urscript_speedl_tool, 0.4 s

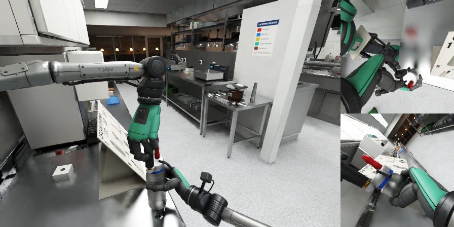R -70 418 424, -100 3 3, 3 0 100, 50, tips 15 10 124, 21 75 125, 4 75 124, -12 77 121, -27 89 109. L -67 268 388, 17 92 34, 40 -38 83, 35, tips 15 -22 124, 24 -72 125, 6 -72 125, -10 -40 66, -22 -39 59. Base. Camera 532, 0 39 92, 100 1 0

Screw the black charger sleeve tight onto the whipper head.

speedl(in_tool([0.000, 0.000, 0.000, 0.00, 0.00, 0.00]), a=5) # right
rq_move(160) # right
set_thumb([0.000, 0.000, 0.000]) # right
set_index([0.000, 0.000, 0.000]) # right
set_middle([0.000, 0.000, 0.000]) # right
set_ring([0.000, 0.000, 0.000]) # right
set_little([0.000, 0.000, 0.000]) # right
speedl(in_tool([-0.003, -0.001, -0.001, 0.01, 0.32, -0.76]), a=5) # left
rq_move(164) # left
set_thumb([0.000, 0.000, 0.000]) # left
set_index([0.000, 0.000, 0.000]) # left
set_middle([0.000, 0.000, 0.000]) # left
set_ring([0.000, 0.000, 0.000]) # left
set_little([0.000, 0.000, 0.000]) # left
set_base([0.000, 0.000, 0.000])
